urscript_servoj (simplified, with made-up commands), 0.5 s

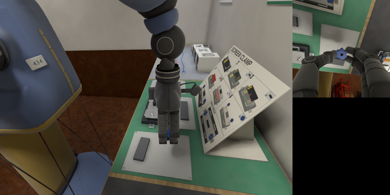R joints 125 38 -124 123 -70 15 -103, 638 -219 109, 1 -6 -100, 4 -100 6, 22, tips 0 -22 176, 15 22 178, -15 22 177. Torso joints 586. Camera 625 -549 445, -11 84 -53, 99 9 -6
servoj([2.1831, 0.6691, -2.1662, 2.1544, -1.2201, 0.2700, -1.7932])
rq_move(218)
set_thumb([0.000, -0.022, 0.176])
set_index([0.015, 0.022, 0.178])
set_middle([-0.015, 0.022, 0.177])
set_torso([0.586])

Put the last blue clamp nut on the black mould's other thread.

servoj([2.1730, 0.5709, -2.1133, 2.2122, -1.1785, 0.2578, -1.9751])
rq_move(243)
set_thumb([0.000, -0.003, 0.168])
set_index([0.015, 0.006, 0.172])
set_middle([-0.015, 0.008, 0.173])
